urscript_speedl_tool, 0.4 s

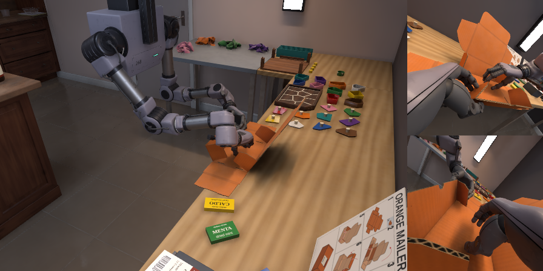R 155 703 1060, 18 94 28, 52 -33 79, 46, tips 15 16 124, 23 77 125, 5 77 125, -11 40 66, -27 38 59. L 130 682 1202, -38 38 -85, -91 0 41, 35, tips 15 -25 124, 23 -73 125, 5 -76 125, -11 -40 66, -27 -38 59. Base. Camera 1551, 0 51 86, 100 0 0

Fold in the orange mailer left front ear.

speedl(in_tool([0.000, 0.000, 0.000, 0.00, 0.00, 0.00]), a=5) # right
rq_move(113) # right
set_thumb([0.000, 0.000, 0.000]) # right
set_index([0.000, 0.000, 0.000]) # right
set_middle([0.000, 0.000, 0.000]) # right
set_ring([0.000, 0.000, 0.000]) # right
set_little([0.000, 0.000, 0.000]) # right
speedl(in_tool([0.010, 0.011, 0.024, 0.00, 0.00, 0.00]), a=5) # left
rq_move(206) # left
set_thumb([0.000, -0.019, -0.002]) # left
set_index([-0.002, 0.010, 0.000]) # left
set_middle([0.000, 0.011, -0.002]) # left
set_ring([0.000, 0.000, -0.009]) # left
set_little([0.000, 0.000, -0.003]) # left
set_base([0.000, 0.000, 0.000])
